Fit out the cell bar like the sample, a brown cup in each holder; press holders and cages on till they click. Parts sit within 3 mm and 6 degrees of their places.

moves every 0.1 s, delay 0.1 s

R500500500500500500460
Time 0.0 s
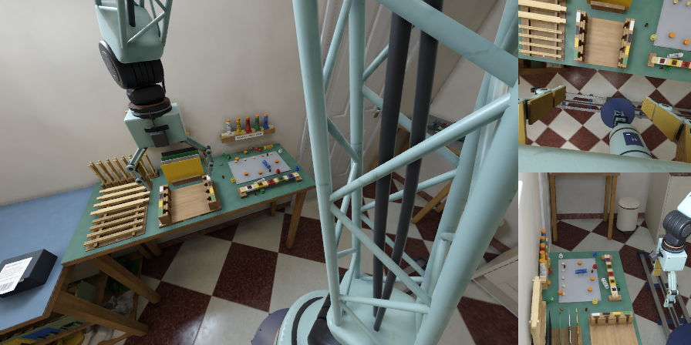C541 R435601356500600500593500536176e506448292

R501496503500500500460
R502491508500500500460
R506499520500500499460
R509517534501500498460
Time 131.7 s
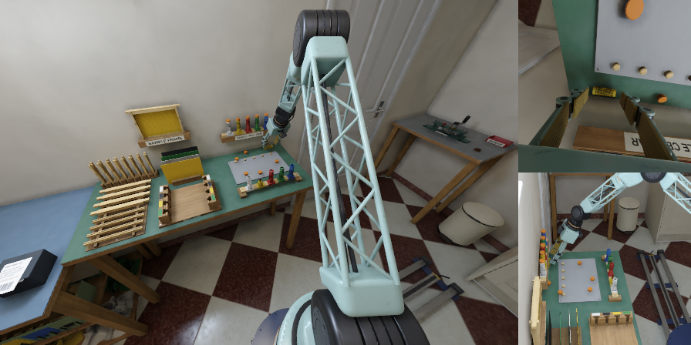C541 R522665518482587545407500464082e539511392

hold
hold
hold
R499507503
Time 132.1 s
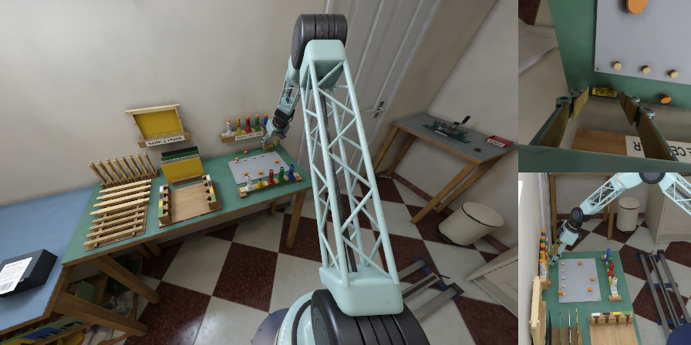C541 R522665518482587547407500464082e539511393

R498512507500499500500
R497515509
R497512507
R498509505
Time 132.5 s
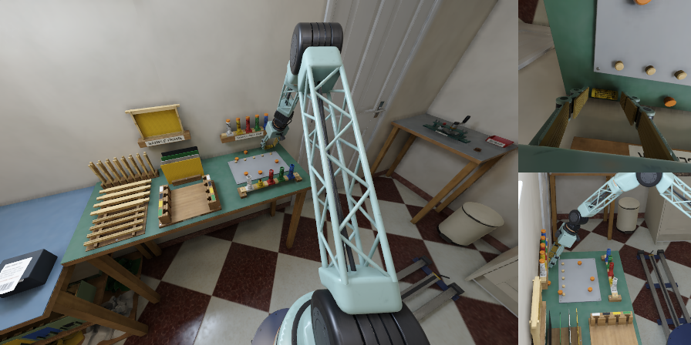C541 R521670521482587546407500463082e539515395

R498506504501500500479
R499502502
hold
hold
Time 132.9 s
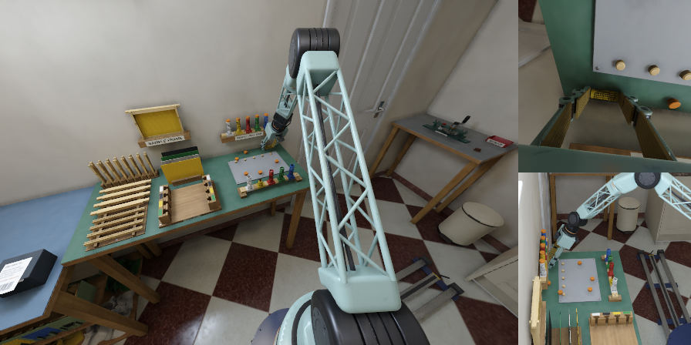C541 R520672522482587547407500463068e538518397

hold
hold
R500499499
R501492493500500500492
R501485485499498500500
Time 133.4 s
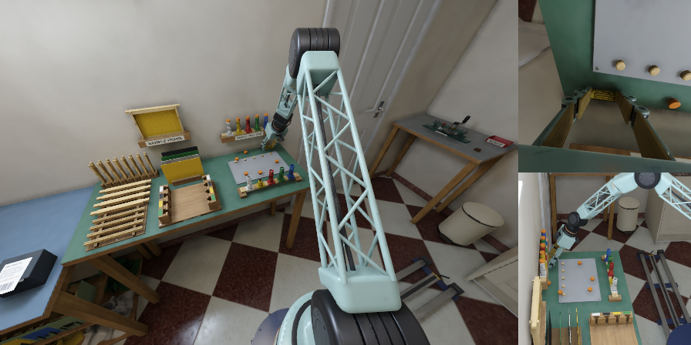C541 R520672522482587547407500463067e538518397

R497483469497489497500
R491488455494480495500
R485491445493472494500
R483492441492467494500
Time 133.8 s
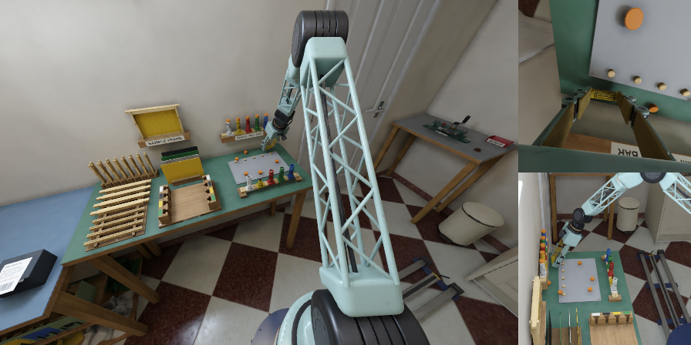C541 R518666510479588542413503450067e539508391

R483494443491466495500
R485495448492469497500
R488500456493476499500
R490505466495483500500
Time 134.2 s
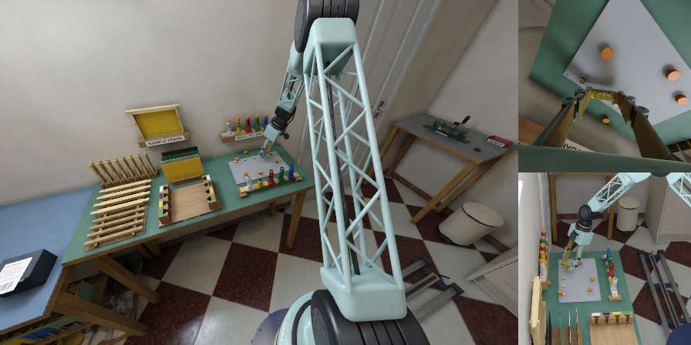C541 R511663484471593521449504414067e538499383

R493509479496491500500
R496513489
R499513496
R500510499
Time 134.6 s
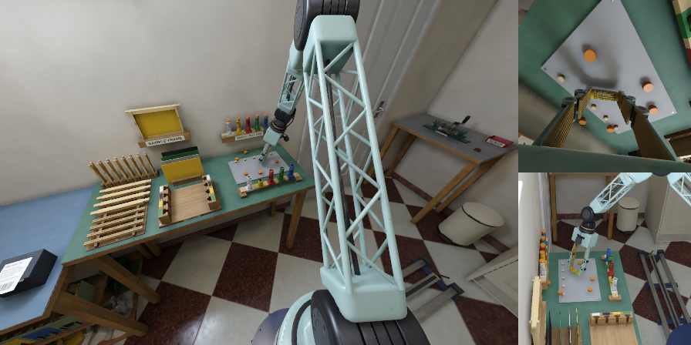C541 R508667476469594514459500409067e538500385

R500507500500499500500
R500505500
R500503500
hold
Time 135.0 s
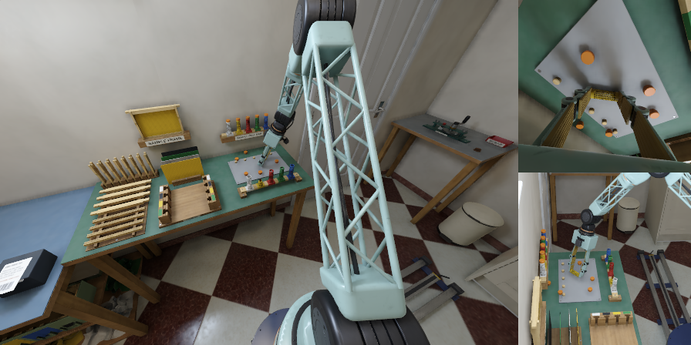C541 R508670476469594514460500408067e538502386

hold
R500500500500500500510
hold
hold
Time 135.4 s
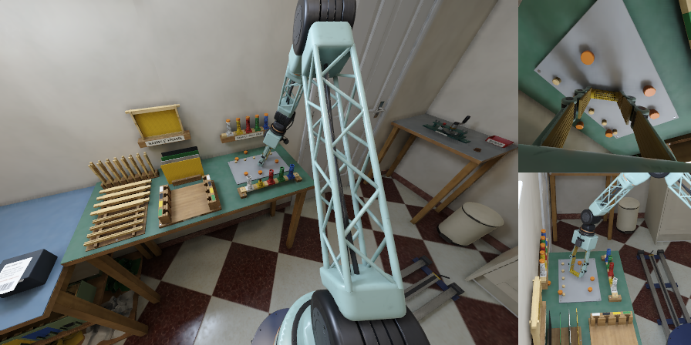C541 R508670476469594514460500408067e538502386

hold
hold
hold
R500499500
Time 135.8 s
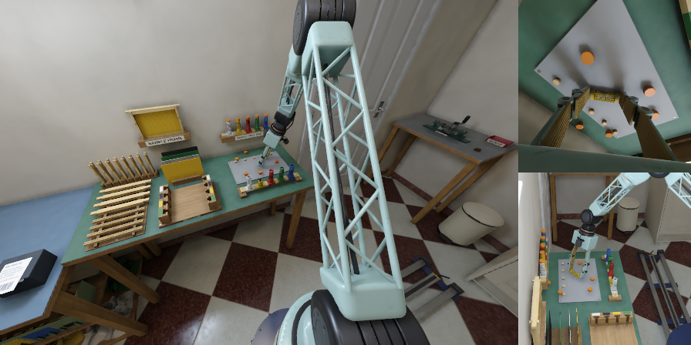C541 R508670476469594514460500408077e538502386

R500491500501498498500
R500483499502494494500
R498483496504487488500
R497490495506481482500
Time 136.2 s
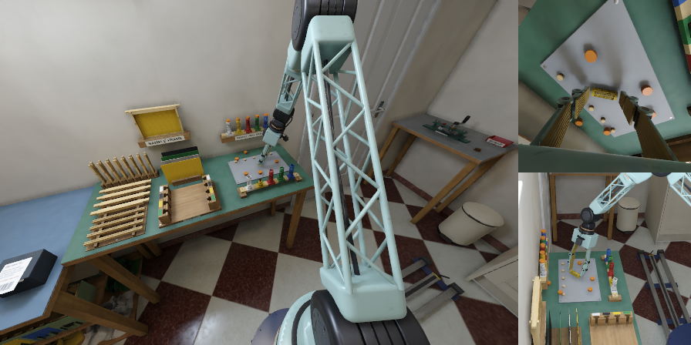C541 R508665475473595514466505406077e537499384

R497494495506478479500
R497495495506478479500
R497496495506477480500
R496497494505478480500
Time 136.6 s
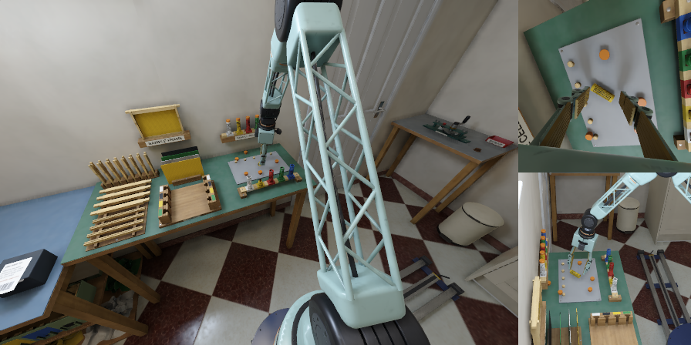C541 R507663473495598518501518402077e526494378

R496497494505479481500
R496497494505479482461
R497497495505480484500
R497497495505482485500
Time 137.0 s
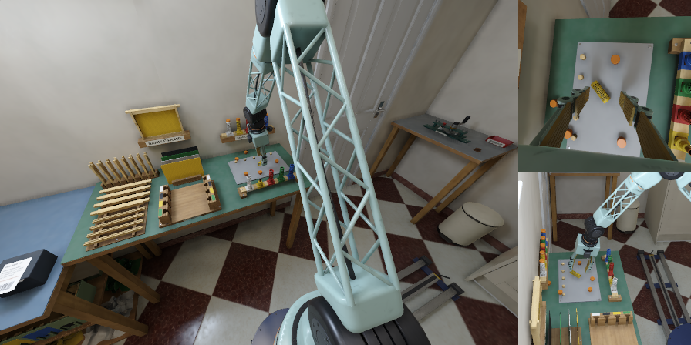C541 R505661470513596527537520409077e515492374

R497497495506483486500
R497498495506484487500
R497498496505485488500
R497498497505485489500
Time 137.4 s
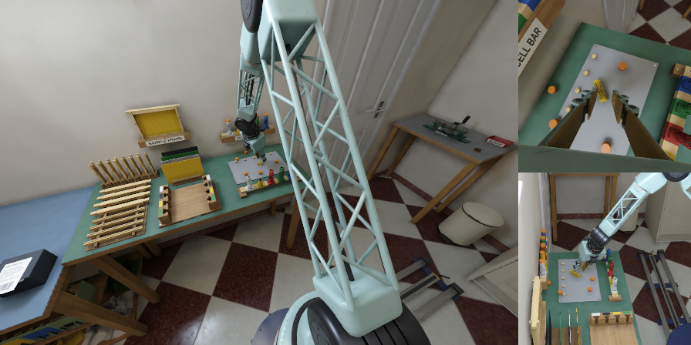C541 R504660468523589540565517426038e507489369

R497498496506486489500
R498498496506486489500
R497498496506486488500
R497499496507486488500
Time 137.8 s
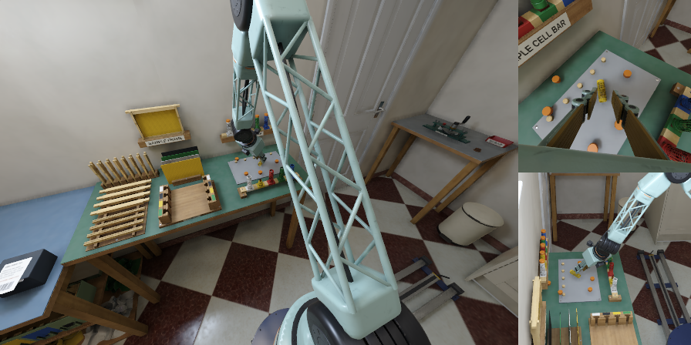C541 R503660467526582551580511441038e503489367

R496500497507486487500
R498503501506488489500
R500507505504492492500
R502508506502496496500
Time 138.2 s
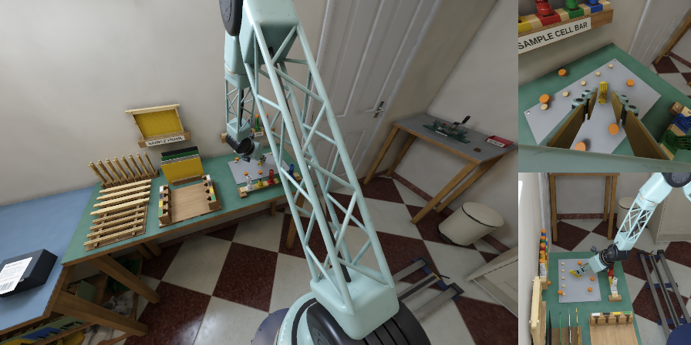C541 R502660466528573563591502458038e498491367

hold
R501499500501500500500
hold
hold
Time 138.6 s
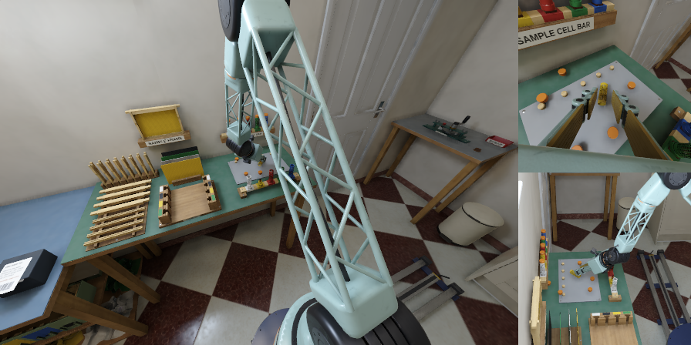C541 R503662467528571565591501460038e497493369

R502508507500499499500
R503516515500498499500
R505520518500498500500
R506516514
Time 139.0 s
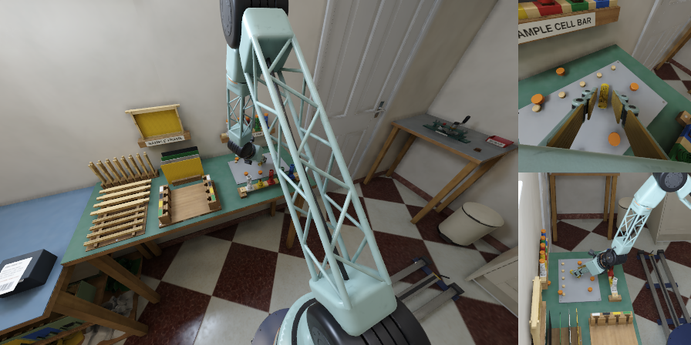C541 R504666471528571565592499461038e497497372

R505511511
R503508508500500500474
hold
hold
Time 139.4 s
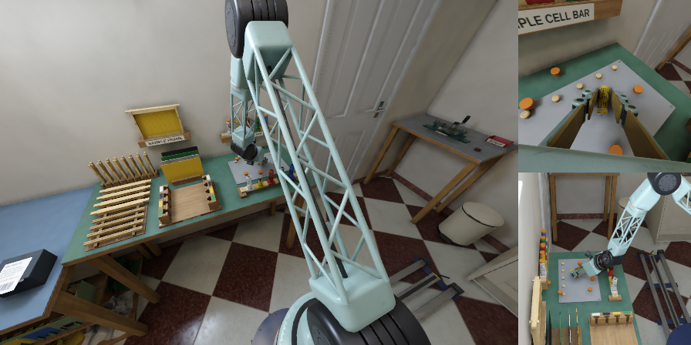C541 R505671476528571565592499461032e498502378

R500500500
hold
hold
R500499499
R498493493
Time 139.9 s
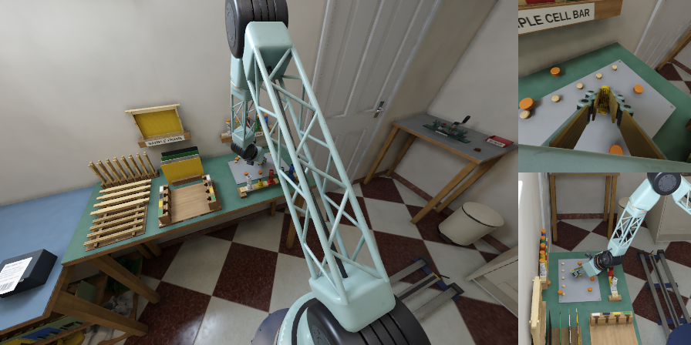C541 R505671476527571565592500461023e498502378

R496486485498499500500
R496485480493499498500
R498488480488498497500
R499492482485498496500
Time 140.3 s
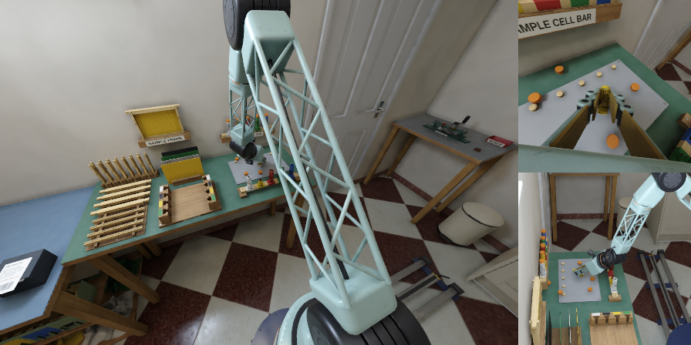C541 R504666470527573563593498463023e498496373

R499493486486498497500
R499496489486497498500
R500496490487497498500
R500496490488497499500
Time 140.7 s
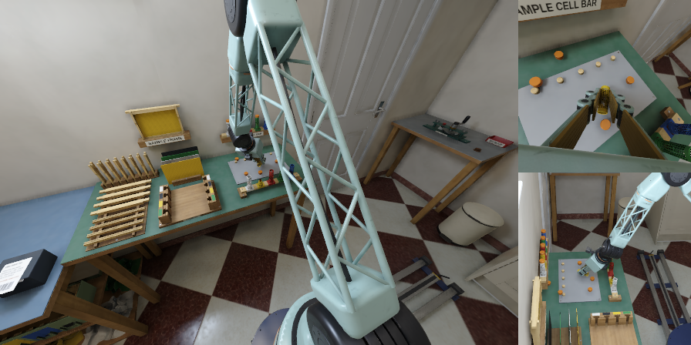C541 R504663464529582549594486468023e500491368

R499497491488497499500
R499497490487497498500
R499496489486497498500
R499496488485497498500
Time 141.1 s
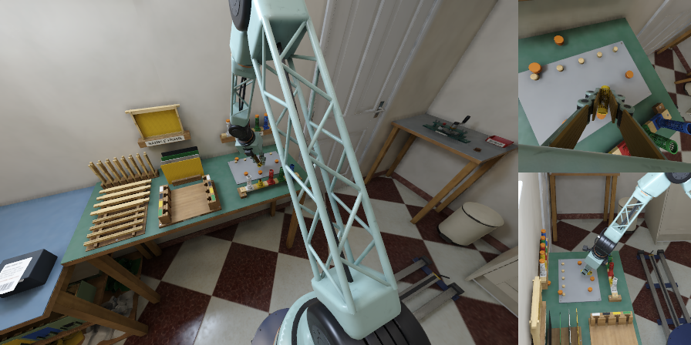C541 R503661459529590533595478477023e503489367

R500495487484496499500
R500494486483495499500
R500494485481495499500
R500494482478494500500
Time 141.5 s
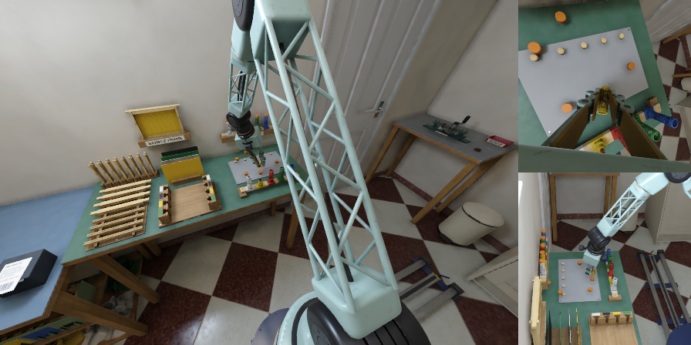C541 R503659453529595514595472490023e504490369

R499493479473493500500
R499491476470492501500
R499490473467491502500
R500489471465491503500
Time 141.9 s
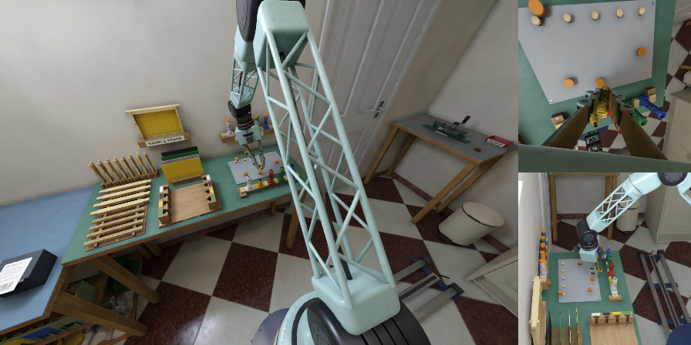C541 R502655443528594481596474512023e506498377

R500488472464491505500
R500490471466493505500
R500492469472495504500
R500497473479497503500
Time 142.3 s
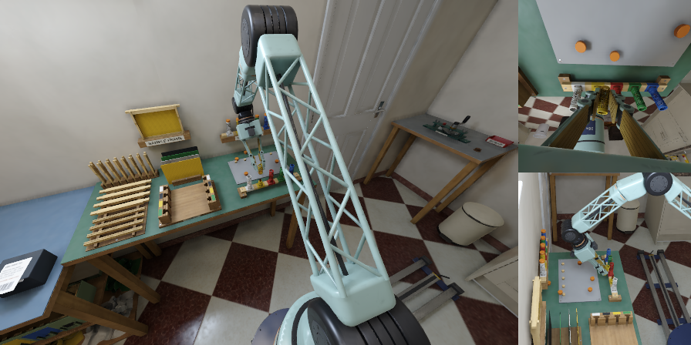C541 R501650431526579444594493533023e506513388

R501505482488498501500
R502510492
R501506497
hold
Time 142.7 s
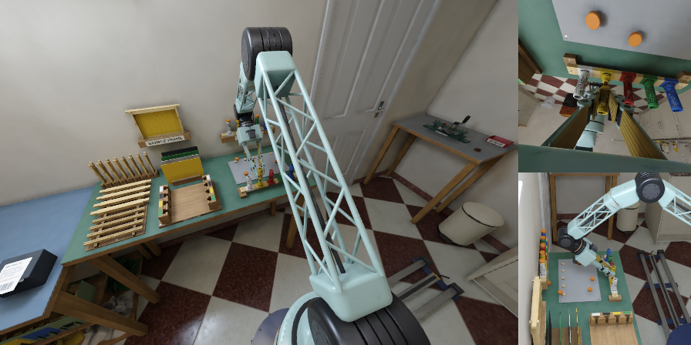C541 R501652424526570434593500536023e505518392

hold
R500505499
R500509499
R500511500
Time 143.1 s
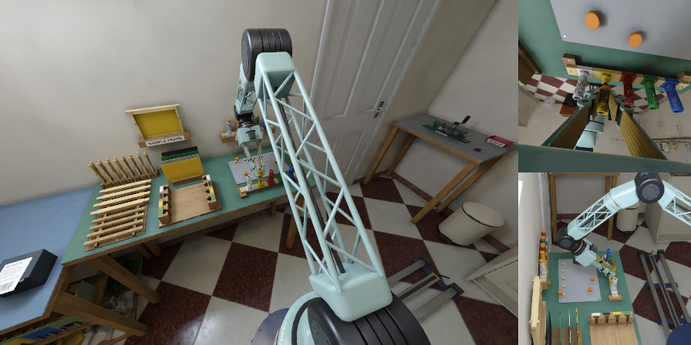C541 R501652424526571434593500536023e505518392

R500509501
R501506500
R501503499
R501504499501500501500
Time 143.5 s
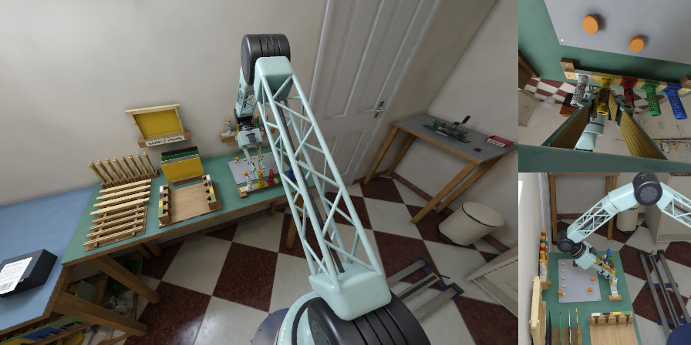C541 R501656424526570434593500536023e505521393

R500507500
R500511499
R501513498
R501510498
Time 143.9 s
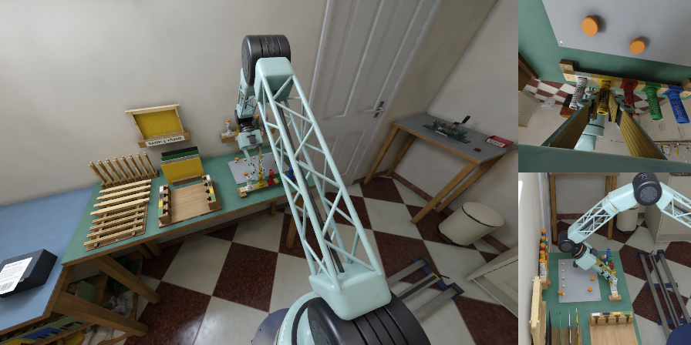C541 R501659424525570434593501536023e504523394

R501509498
R500504500
R500498501
R500497501
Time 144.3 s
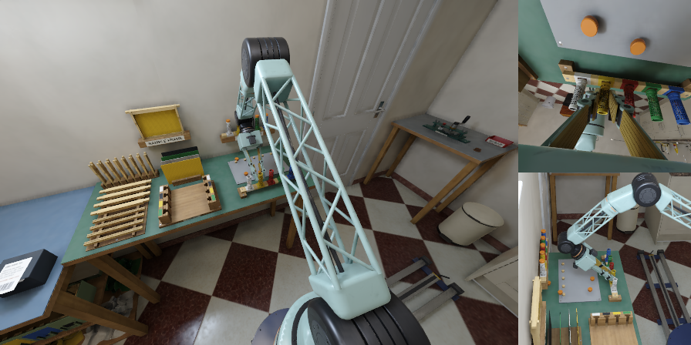C541 R501659424525570434593501536023e505522394

hold
hold
hold
R500498501
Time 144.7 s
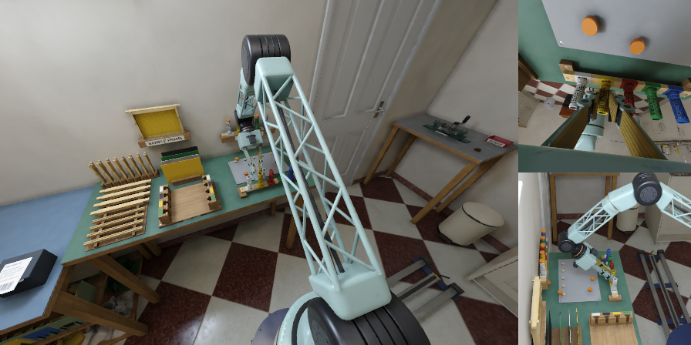C541 R501658424525571434593501536023e505521394

hold
R500498500
hold
hold
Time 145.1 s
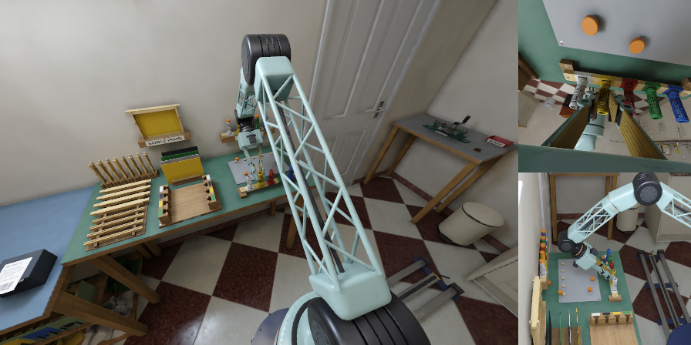C541 R501658424525571434593500536023e505521393

hold
R500494500
R500488500
R500484500
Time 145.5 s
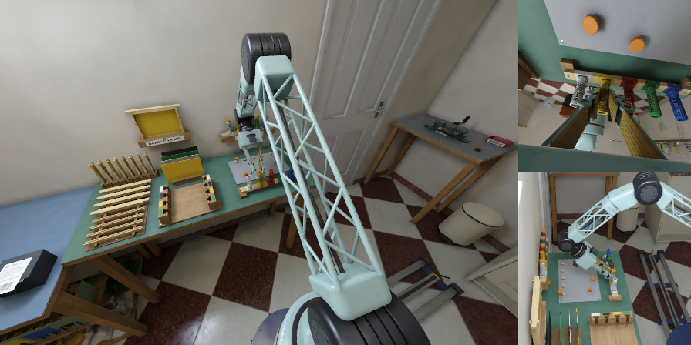C541 R501656424525571434593500536023e505520393

R500484501
R502481502499500500500
R505479506499499503500
R513484516500493516500
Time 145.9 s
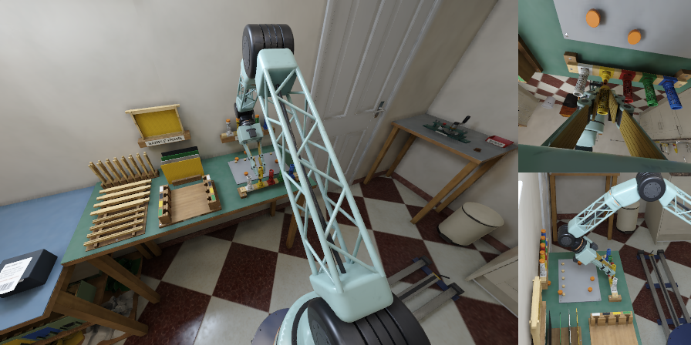C541 R502647426524572435593502537023e507515390

R521493524502487528500
R523499526504485533500
R519500523506484534500
R516501520508484533500
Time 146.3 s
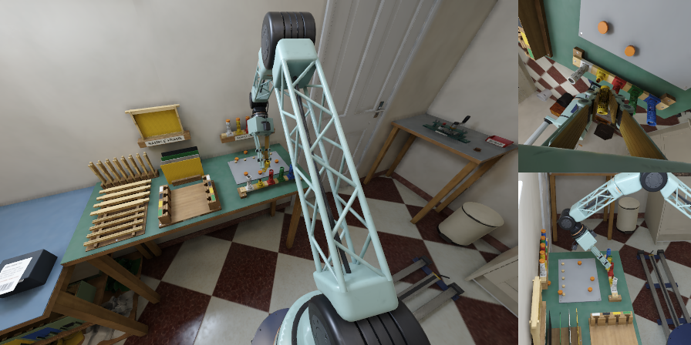C541 R510645434507580440577534554023e518510390

R516503519509484532500
R515505519511483531500
R515507519512484529500
R514509517513484528500
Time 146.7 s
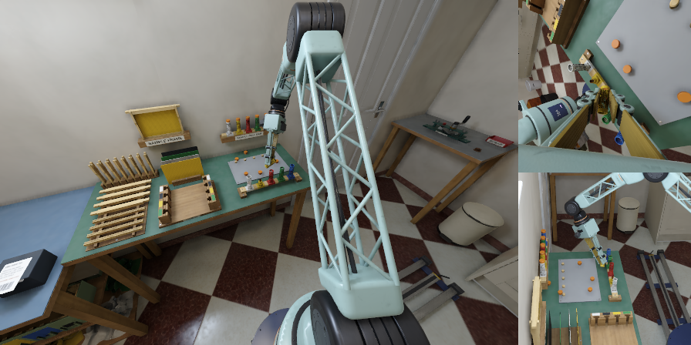C541 R516646443482585450539553575023e535506389

R513512516514484527500
R512515515516485526500
R511516514517486526500
R510517512517486525500
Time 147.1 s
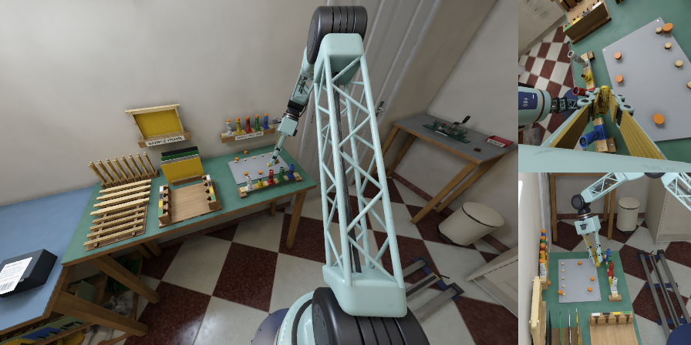C541 R522652450457582462494540591023e552509391

R509518511518486524500
R508522511519488522500
R509527511518489521500
R508527509513493515500
